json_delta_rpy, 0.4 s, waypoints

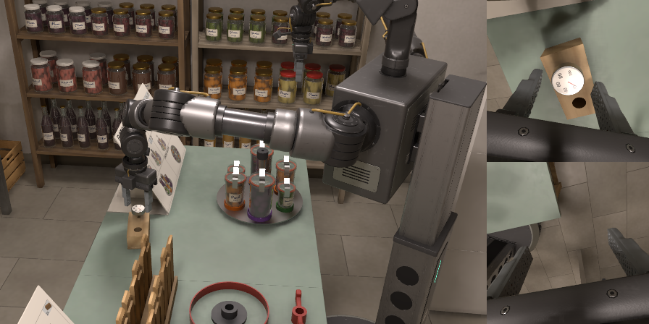R 501 -389 301, -1 0 -100, 51 -86 0, 92. L 615 350 92, 0 0 -100, -99 -15 0, 60. Base. Camera -313 1303 993, 45 -74 -50, -84 -54 4

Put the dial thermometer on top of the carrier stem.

{"right": {"position": {"x": 0.2, "y": -1.1, "z": 0.6}, "rotation": {"roll": 0.2, "pitch": -0.5, "yaw": -0.1}}, "left": {"position": {"x": -0.2, "y": 0.3, "z": -11.9}, "rotation": {"roll": 0.1, "pitch": -0.4, "yaw": -0.1}}, "base": {"forward": 0.6, "left": 0.0, "turn_left": 0.0}}
